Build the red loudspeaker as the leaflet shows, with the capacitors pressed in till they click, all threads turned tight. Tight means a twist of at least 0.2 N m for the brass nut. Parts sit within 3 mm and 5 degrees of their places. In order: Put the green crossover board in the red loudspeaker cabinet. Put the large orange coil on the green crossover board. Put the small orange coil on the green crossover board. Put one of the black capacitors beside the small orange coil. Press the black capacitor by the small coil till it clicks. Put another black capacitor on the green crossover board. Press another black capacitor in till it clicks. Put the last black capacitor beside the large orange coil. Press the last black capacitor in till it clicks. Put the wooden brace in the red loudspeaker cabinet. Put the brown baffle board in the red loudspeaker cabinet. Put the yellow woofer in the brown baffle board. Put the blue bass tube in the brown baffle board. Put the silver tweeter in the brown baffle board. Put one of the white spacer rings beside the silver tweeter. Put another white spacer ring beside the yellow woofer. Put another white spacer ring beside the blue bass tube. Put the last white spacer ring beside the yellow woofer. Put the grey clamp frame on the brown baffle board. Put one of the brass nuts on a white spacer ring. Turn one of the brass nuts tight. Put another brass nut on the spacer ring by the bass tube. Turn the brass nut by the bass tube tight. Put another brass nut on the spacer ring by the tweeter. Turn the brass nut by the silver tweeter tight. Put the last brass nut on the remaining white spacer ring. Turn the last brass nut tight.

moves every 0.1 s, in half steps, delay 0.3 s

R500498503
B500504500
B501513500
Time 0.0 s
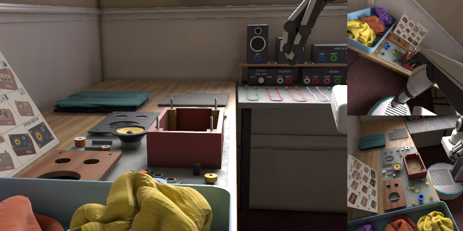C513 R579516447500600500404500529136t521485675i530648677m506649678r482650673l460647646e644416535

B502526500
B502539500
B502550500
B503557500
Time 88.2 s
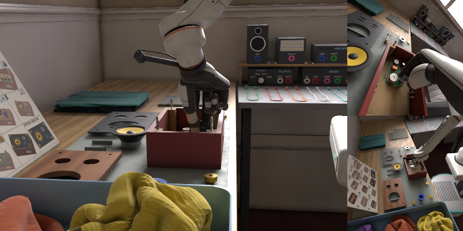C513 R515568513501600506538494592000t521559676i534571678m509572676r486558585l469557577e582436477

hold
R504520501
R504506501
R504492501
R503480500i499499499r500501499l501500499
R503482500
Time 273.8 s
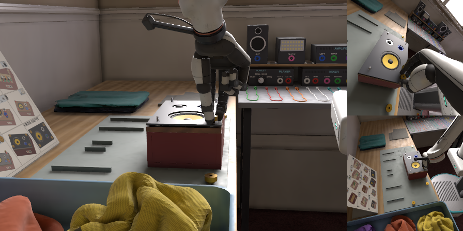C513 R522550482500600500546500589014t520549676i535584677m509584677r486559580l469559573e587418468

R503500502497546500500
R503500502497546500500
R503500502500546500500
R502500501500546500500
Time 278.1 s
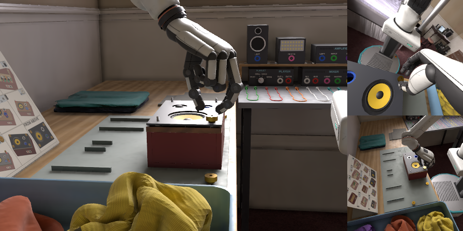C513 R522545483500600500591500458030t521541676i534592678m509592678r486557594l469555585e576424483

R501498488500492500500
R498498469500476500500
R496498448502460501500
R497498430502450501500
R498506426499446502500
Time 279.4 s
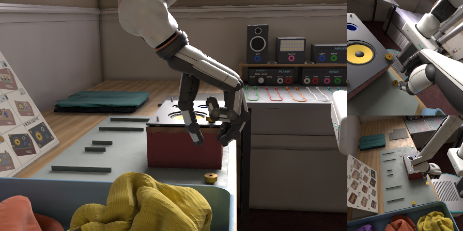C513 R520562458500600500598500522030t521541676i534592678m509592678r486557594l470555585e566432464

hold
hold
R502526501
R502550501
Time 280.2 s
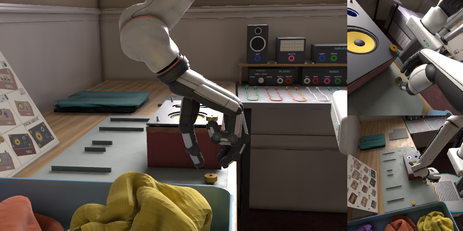C513 R520573458500600500598500521030t521541676i534592678m509592678r486557594l470555585e561437463

hold
hold
Rt500501500i500497500m500497500
Rt500504500i500495500m500495500
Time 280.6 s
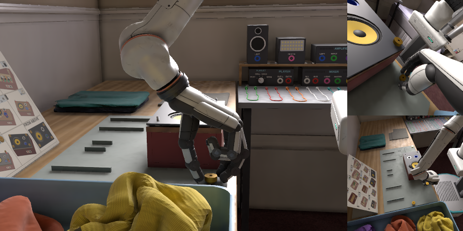C513 R520576458499600499598501521030t521541676i534592678m509592678r486557594l470555585e560438462

Ri500495500m500495500
Ri500495500m500495500
Rt500503500i500495500m500495500
Ri500495500m500495500
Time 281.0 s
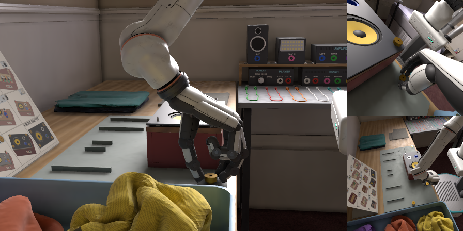C513 R520576458499600499598501521024t521543676i534589678m509588678r486557594l470555585e560438462

Rt500499500i499499500m500499500
Rt500506499i499498499m500498499r500500498l500501498
Rt501512497i499496498m499496497r500500496l501500496
Rt501515496i499494498m499494497r500500496l501501496
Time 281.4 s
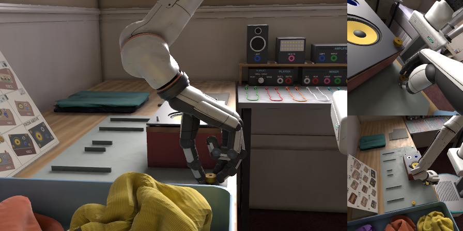C513 R520576458499600499598501521018t521544677i534584679m509584679r486557594l470555585e560438462

R502494501i499493498r500500496l501501496
R502468501t501514496i498491498m500493498r500500496l501501496
R502436504500498500500r500501496
R504408511500494500500r500501496l500501497
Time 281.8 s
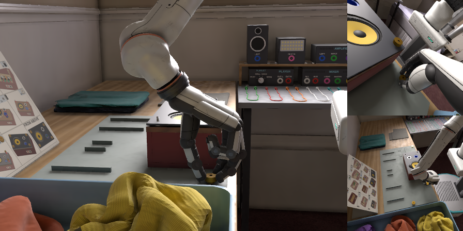C513 R520576458499600499598501521016t521547676i534584678m508583677r486557590l470556581e560438462

R506396519500488500500r500501496l500501497
R506396532500478500500
R507408545501470498500t502514496r500501496l500501497
R510430560503460500500
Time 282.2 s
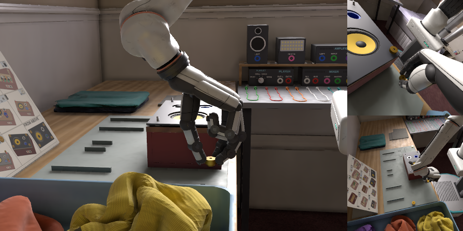C513 R520558460499600499596502527015t521546676i534584679m509583678r486558584l470558576e570429465

R512452571503450500500
R513474580504446498500r499502498l500501499
R513490584504444498500
R513498584503442500500
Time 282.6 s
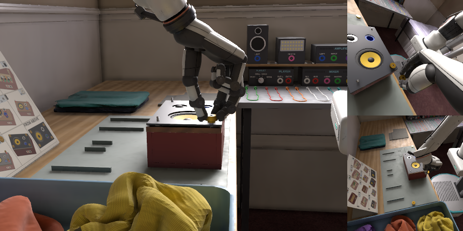C513 R521543470498600498587503550015t521546676i534584679m509582678r486559581l469559573e582420469

R514498582503442500500
R515498584503442500500
R514500582504442501500
R513500584503442502500
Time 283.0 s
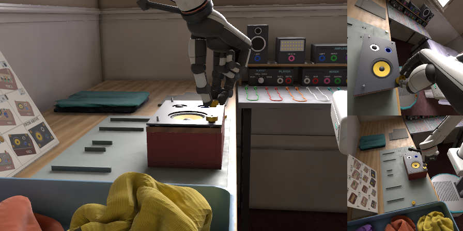C513 R523541488499600498558502581015t521546676i534584679m509582678r486560580l469560573e594415473

R514500582503444502500
R514500582504444501500
R514502582504442501500
R514504582502442501500
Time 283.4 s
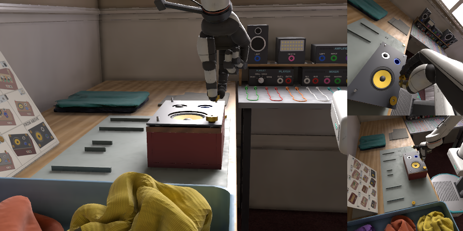C513 R526541508500600498513502599015t521546676i534584679m509582678r486560580l469560573e608411477

R515504581502442501500
R511506576503446502500
R511510566502452504500
R510516550502464504500
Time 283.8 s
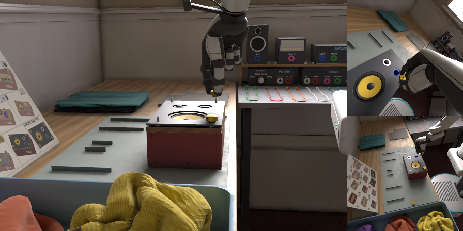C513 R528542524501600498474502597015t521546676i534584679m509582678r486560580l469560573e620410478

R508516536503476502500
R504510518504488501500
R502502507
hold
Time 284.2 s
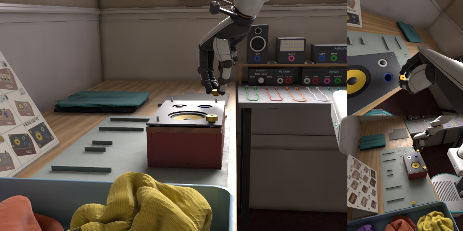C513 R530545537500600498445502583015t521546676i534584679m509582678r486560580l469560573e620410478

hold
Rt501514496i498491497m500495498r500501499
hold
R500500500
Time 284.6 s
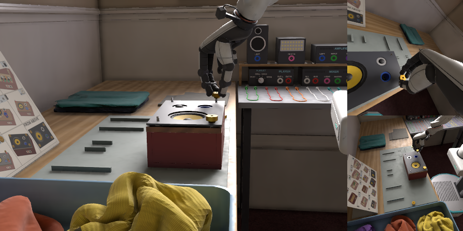C513 R530546538500600500442500581015t521546676i534584679m509582678r486560580l469560573e620410479

hold
hold
R500498500
hold
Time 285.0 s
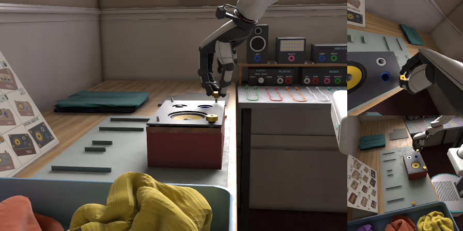C513 R530546538500600500442500581015t521546676i534584678m509583678r486561579l469560572e620410479

hold
R502500501499500502500
R501502506497500500500
R502504507497500500500
R502504504
R503504500
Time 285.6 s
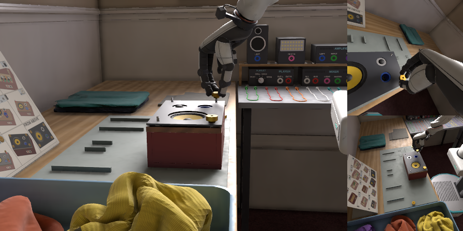C513 R530546539500600499442501581015t521546676i534584678m509583678r486561579l469560572e619410479

R500498500
R501498498
hold
hold
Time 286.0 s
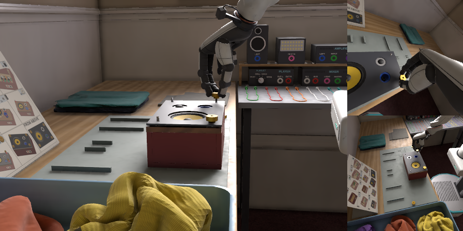C513 R530546539499600498442501581015t521546676i534584678m509583678r486561579l469560572e619410479

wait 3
R502502501
R502504501
R500506500
R501508498
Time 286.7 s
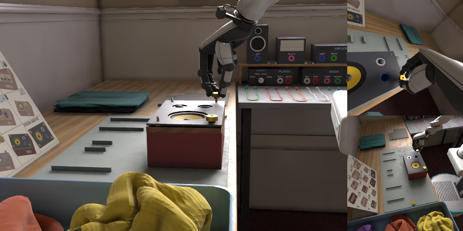C513 R530546539499600499442501581015t521546676i534584678m509583678r486561579l469560572e619410479

R500498500
hold
hold
R503500500
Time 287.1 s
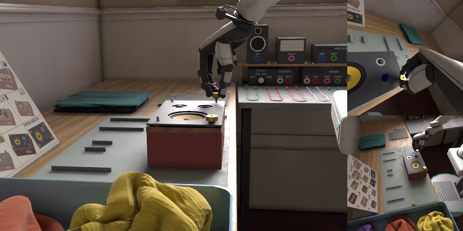C513 R530546539499600499442501581015t521546676i534583678m509583678r486561579l469560572e619410479

hold
hold
hold
R500498500
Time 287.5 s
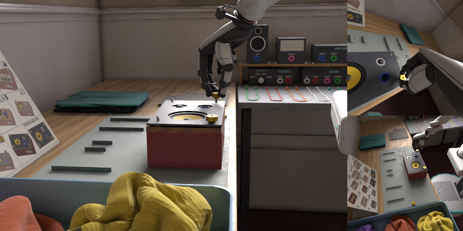C513 R530546539499600499442501581015t521546676i534583678m509583678r486561579l469560572e619410479

hold
R501498496
hold
R501500498
R500504500
